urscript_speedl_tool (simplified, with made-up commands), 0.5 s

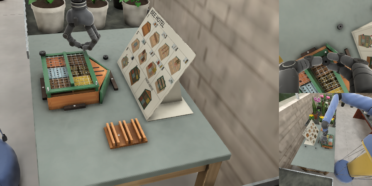R -197 642 1163, 4 100 1, 98 -4 -20, 11, tips 0 -20 158, 15 14 159, -15 15 159. Base. Camera 754, 4 60 80, 100 -7 0

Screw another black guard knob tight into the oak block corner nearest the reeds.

speedl(in_tool([0.021, -0.001, 0.014, -0.01, -0.02, 0.00]), a=5)
rq_move(255)
set_thumb([0.000, 0.000, 0.000])
set_index([0.000, 0.000, 0.000])
set_middle([0.000, 0.000, 0.000])
set_base([0.000, 0.000, 0.000])
